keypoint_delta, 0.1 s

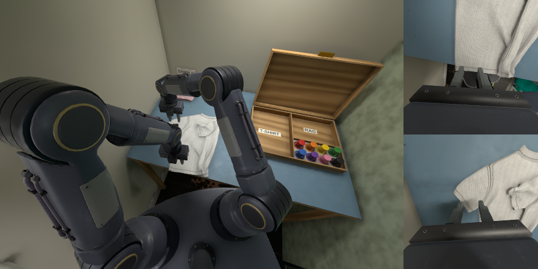R -146 638 510, 0 100 0, 99 0 -13, 36. L -109 638 270, 0 100 0, 99 0 -13, 32. Base. Head -15 57. Camera 705, 0 84 54, 100 0 0

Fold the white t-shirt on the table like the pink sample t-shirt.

R493499500500500506498500493 L493498501498499494500499505 B500500500 E501500
